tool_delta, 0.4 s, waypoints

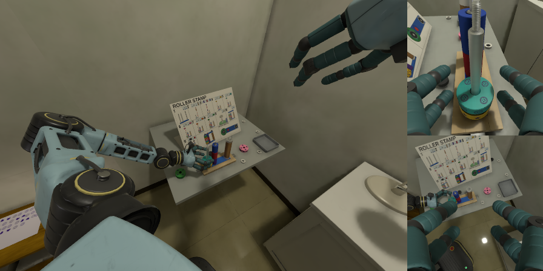R 200 74 264, -11 76 65, 99 0 16, 42, tips 19 -29 131, 19 29 131, -19 29 131, -19 -28 131. L 14 522 429, 84 41 35, 38 0 -92, 59, tips 19 38 131, 19 -38 131, -19 -38 131, -19 38 131. Base. Head 40 41. Camera 606, 0 66 75, 100 0 0

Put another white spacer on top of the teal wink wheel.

R500499499500500500499i500500500m500499499r500500500 L485539447517512493473t500488500i500514499m500515499r500486499 B500500500
